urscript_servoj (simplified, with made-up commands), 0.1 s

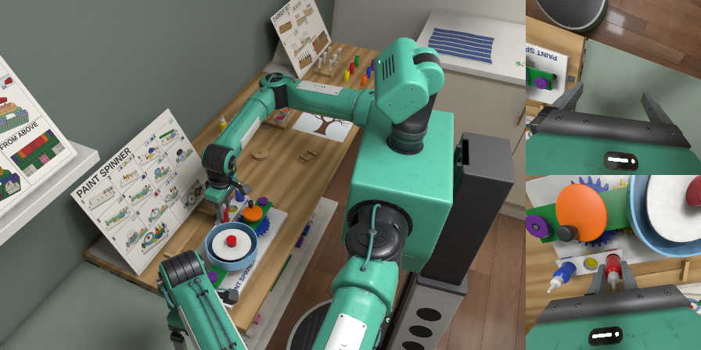R joints 82 18 -89 103 -98 90 -86, 509 16 70, 0 0 -100, 15 99 0, 28. L joints 79 85 -76 127 91 -93 42, 415 414 136, 0 0 -100, 0 100 0, 110. Torso joints 682. Base. Camera 117 827 1050, 23 -69 -68, -95 -31 0
right: servoj([1.4347, 0.3101, -1.5509, 1.7972, -1.7054, 1.5763, -1.5077])
right: rq_move(190)
left: servoj([1.3825, 1.4811, -1.3272, 2.2252, 1.5881, -1.6264, 0.7417])
left: rq_move(0)
set_torso([0.682])
set_base([0.000, 0.000, 0.0000])

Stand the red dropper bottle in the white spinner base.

right: servoj([1.4298, 0.3105, -1.5558, 1.7996, -1.7129, 1.5710, -1.5053])
right: rq_move(203)
set_base([0.000, 0.000, 0.0003])
